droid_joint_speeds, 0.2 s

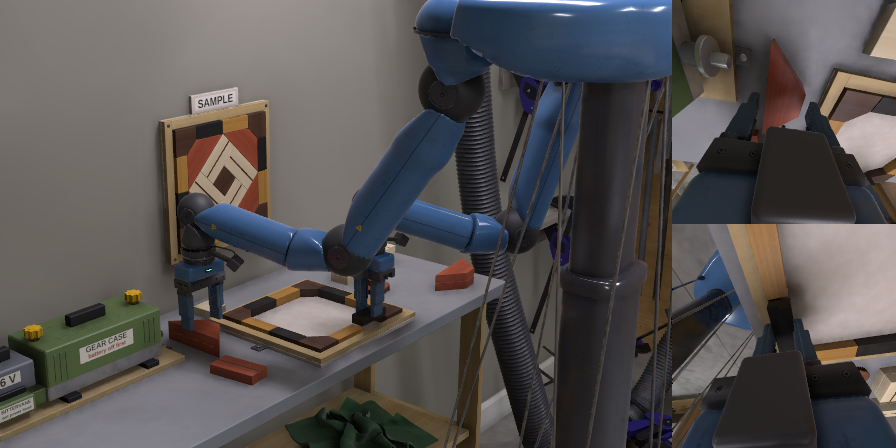R joints -51 10 100 0 -110 -39, 340 104 55, 0 0 -100, 100 1 0, 28. L joints 17 25 78 0 -104 -17, 560 367 57, -1 0 -100, 1 -100 0, 67. Torso joints 752. Base. Camera -868 1646 852, 61 -73 -30, -76 -64 0

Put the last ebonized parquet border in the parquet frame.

[0.00, -0.03, -0.12, 0.00, 0.15, 0.00, 1.00, 0.00, -0.02, -0.06, 0.00, 0.09, 0.00, 0.28, 0.000, 0.000, 0.000, 0.00]
